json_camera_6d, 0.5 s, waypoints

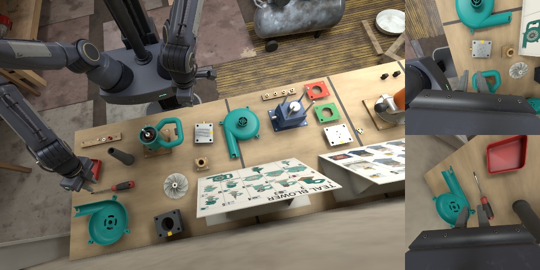R -422 191 773, 5 61 79, 16 -78 60, 22. L -44 -126 750, 9 35 93, -7 94 -35, 18. Base. Camera 888, -10 -34 -93
{"right": {"position": [-0.422, 0.191, 0.773], "rotation": [-0.986, -0.092, 0.138, 0.157, -0.785, 0.599], "gripper": 0.022}, "left": {"position": [-0.044, -0.126, 0.750], "rotation": [0.993, 0.036, -0.111, -0.073, 0.936, -0.345], "gripper": 0.018}, "base": [0.000, 0.000, 0.000]}

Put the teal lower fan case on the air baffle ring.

{"right": {"position": [-0.410, 0.253, 0.815], "rotation": [-0.978, 0.206, 0.030, -0.129, -0.714, 0.688], "gripper": 0.022}, "left": {"position": [0.017, -0.155, 0.748], "rotation": [0.970, -0.244, -0.013, 0.224, 0.907, -0.357], "gripper": 0.018}, "base": [0.000, 0.000, 0.000]}
